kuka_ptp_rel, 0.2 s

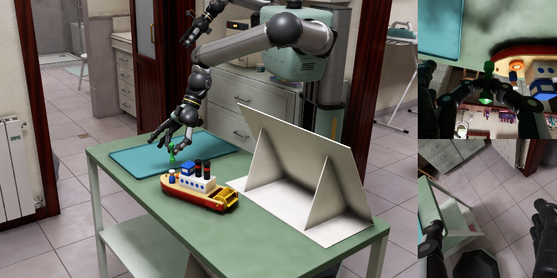R joints 84 126 -57 142 -63 11 -139, 372 -467 302, 68 4 -73, -15 -97 -20, 126, tips 0 -75 145, 23 74 147, 0 74 147, -23 74 147. L joints 110 45 -125 104 -66 -24 89, 628 346 109, 47 29 -84, -54 84 -1, 3, tips 0 11 144, 23 -78 144, 0 -10 146, -23 -85 142. Torso joints 715. Base. Camera 900 1587 654, -28 -88 -37, -95 30 1

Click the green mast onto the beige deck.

L: PTP_REL {A1 -0.97, A2 1.70, A3 1.00, A4 -4.74, A5 1.42, A6 1.19, A7 -5.93}
L: GRIP(0.0)
L: SET_ring({ring_x 0.0, ring_y 3.4, ring_z 1.3})
